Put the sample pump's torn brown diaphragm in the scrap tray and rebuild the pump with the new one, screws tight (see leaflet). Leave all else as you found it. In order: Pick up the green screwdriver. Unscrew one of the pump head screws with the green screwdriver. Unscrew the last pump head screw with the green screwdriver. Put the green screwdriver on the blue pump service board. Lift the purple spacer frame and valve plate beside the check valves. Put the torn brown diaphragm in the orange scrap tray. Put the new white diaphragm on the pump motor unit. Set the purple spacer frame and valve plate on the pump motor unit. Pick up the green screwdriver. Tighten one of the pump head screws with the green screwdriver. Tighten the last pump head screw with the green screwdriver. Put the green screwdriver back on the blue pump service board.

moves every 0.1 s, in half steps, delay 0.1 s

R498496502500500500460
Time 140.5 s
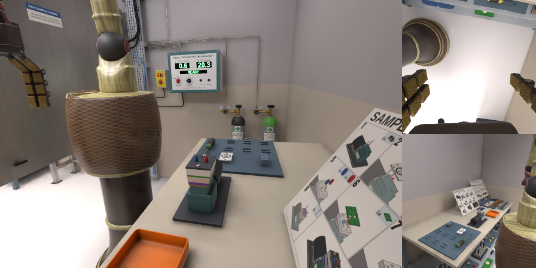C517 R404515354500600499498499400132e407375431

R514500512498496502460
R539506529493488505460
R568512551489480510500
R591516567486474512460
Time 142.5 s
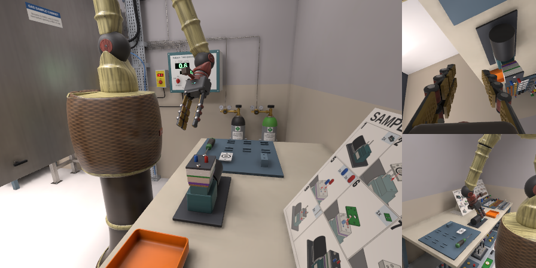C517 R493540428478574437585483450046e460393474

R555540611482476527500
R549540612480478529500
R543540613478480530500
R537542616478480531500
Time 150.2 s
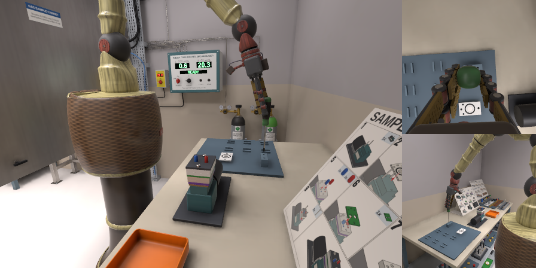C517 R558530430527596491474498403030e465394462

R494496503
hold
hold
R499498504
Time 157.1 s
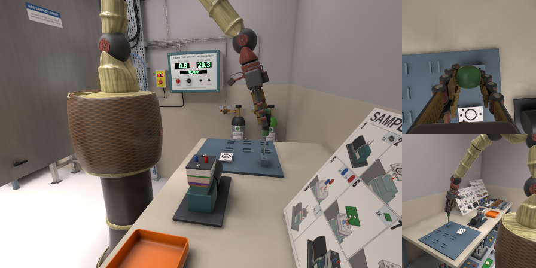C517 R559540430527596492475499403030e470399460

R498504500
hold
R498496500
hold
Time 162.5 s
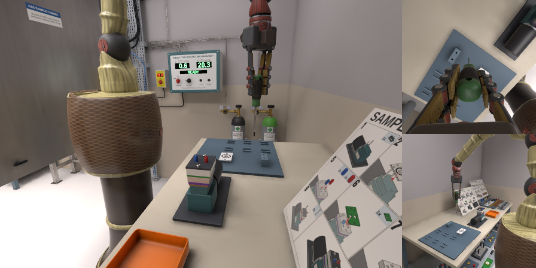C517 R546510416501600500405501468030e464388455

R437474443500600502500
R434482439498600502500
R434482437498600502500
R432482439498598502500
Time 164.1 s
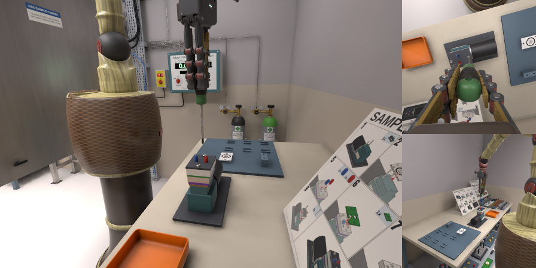C517 R503502374500600501543499590030e443382443

Re504512497
hold
hold
hold
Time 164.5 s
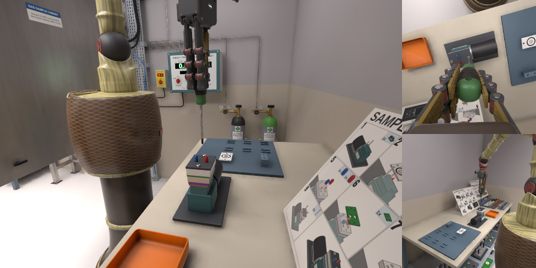C517 R503502374500600501543499590030e442382443

hold
R504508499
R506518499
R504524499
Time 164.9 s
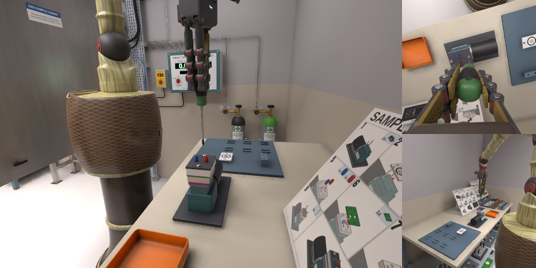C517 R503504374500600501543499590030e443382442

R500520500
R496514503
R497506505
R497502505
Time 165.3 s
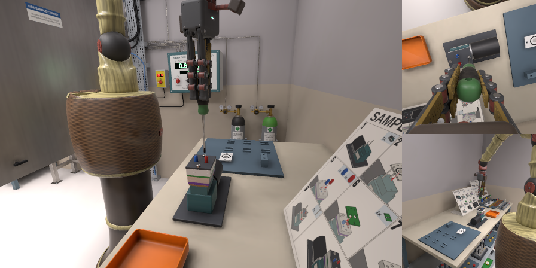C517 R504509373500600501543499590030e445384440

R498502502
R498506502
R498510502
R498506502
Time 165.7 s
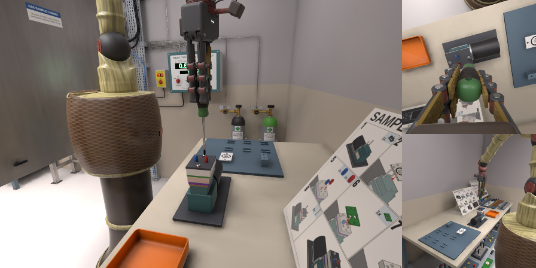C517 R504510373500600500543500590030e445385440

hold
hold
R496504503500452498500
R497504505500404498500
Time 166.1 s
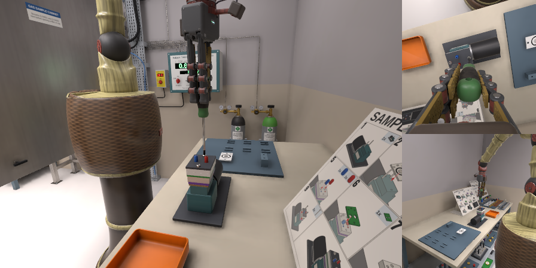C517 R504510373500600501540500592030e446385440

R497502505500384498500
R497502505500382498500
R497502505500380498500
R497502505500380498500
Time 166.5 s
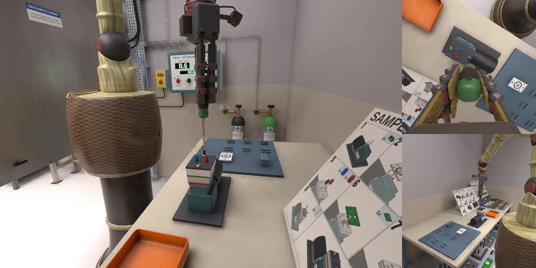C517 R504510374500600500458500591030e446385440

R497502505500380500500
R496502503502382500500
R496502503502382500500
R494500503502382500500
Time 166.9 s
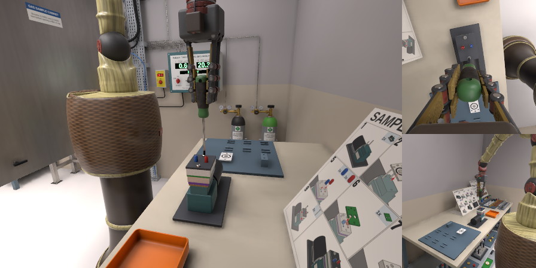C517 R504510373500600500404500526030e446385440

R495500505500380500500
R495500505500380500500
R495500505500380500500
R494500503500382500500
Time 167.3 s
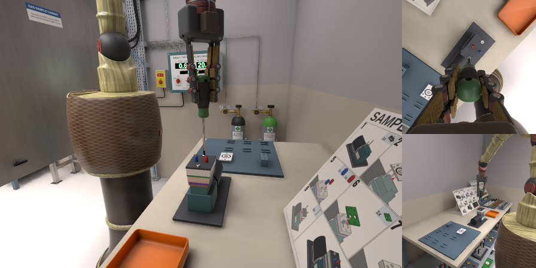C517 R504510374500600500418500443030e445385440

R496500503500382500500
R496500503500382502500
R496500503500380502500
R496500503500380500500
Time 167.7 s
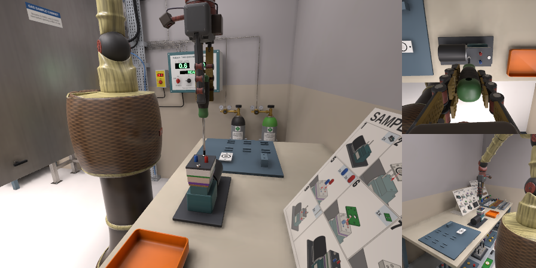C517 R504510374501600500490500400030e445384440

R496500503500382500500
R496500503500382500500
R496500503500380500500
R496500503498388500500
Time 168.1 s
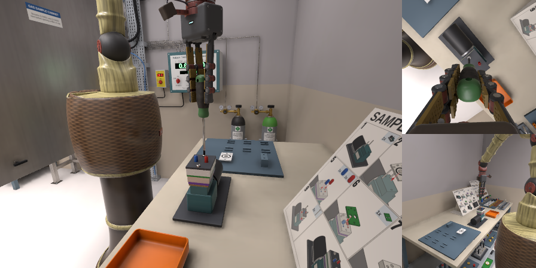C517 R504510373500600501570500428030e446384439

R496492503498430500500
R496484503498482500500
R496482501498542500500
R496488503500590500500
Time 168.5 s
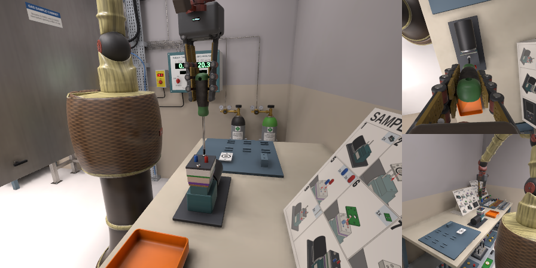C517 R504509373500600500591500458030e445384440

R497496505500614500500
R497496505500618502500
R498496502500616502500
R498496502500616500500
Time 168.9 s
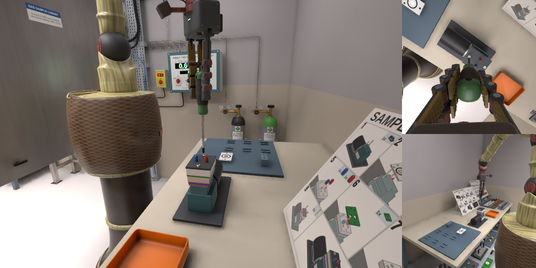C517 R503508374500600500531500405030e445383440

R496496503498618500500
R496496503498618500500
R499496504500618500500
R499496504500618500500
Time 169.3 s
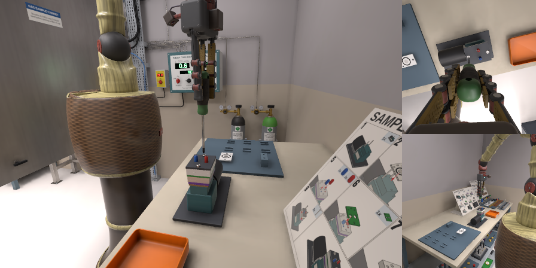C517 R504508373500600500447500415030e445383440

R498496502500618502500
R496496503500616502500
R496496503500616500500
R498496502498618500500
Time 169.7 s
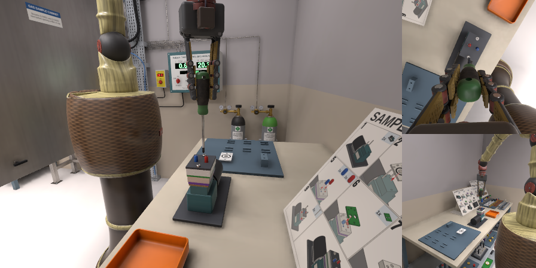C517 R504509374500600501401500485030e445383440

R499496504498618500500
R499496504498618500500
R498496502500618500500
R498494500500618500500
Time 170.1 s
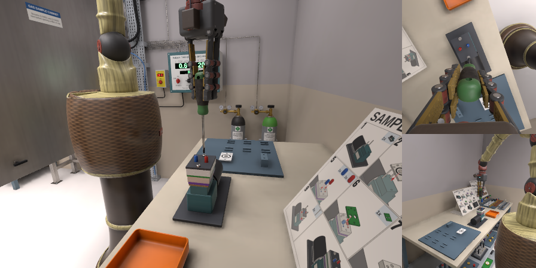C517 R504509374500600500425500566030e445383440

R498496500498618500500
R498496502498618500500
R497496505500618500500
R498496502500610500500
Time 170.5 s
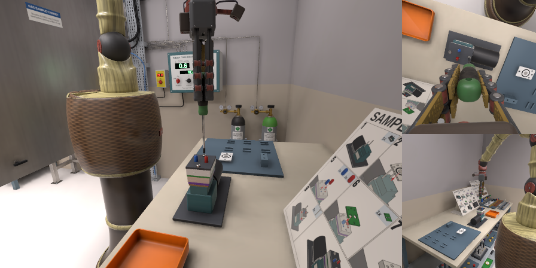C517 R504509374500600500502500600030e445383440

R498504500500568500500
R498512502498526500500
R496510503
Re498526502
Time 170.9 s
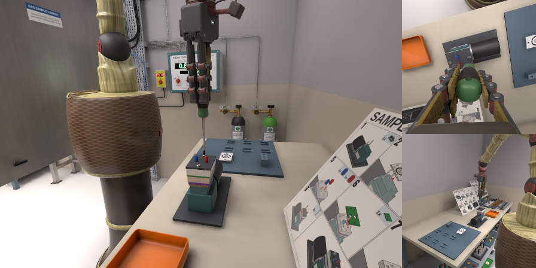C517 R504510373500600500543500590030e446383439

Re498526502
Re500522502
Re502518500
hold
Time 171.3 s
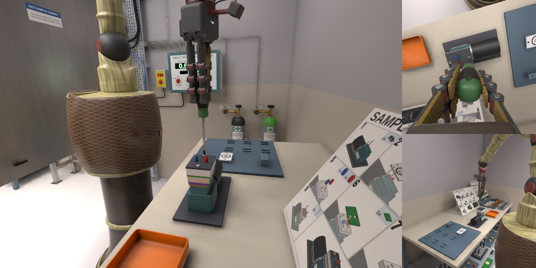C517 R504510373500600500543500590030e446384440

Re502516500
R496500503500492500500
R497502505500450500500
R499502504500406500500
R497502505500386500500
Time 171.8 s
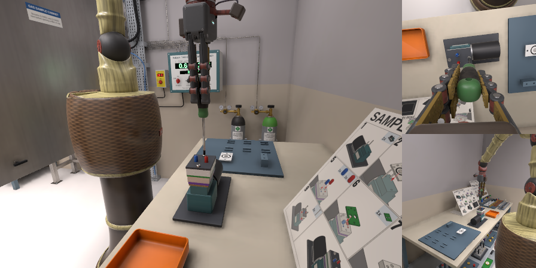C517 R504510373500600500520500598030e446384439

R497502505500382500500
R495502505500380498500
R495502505500380500500
R496502503500380500500
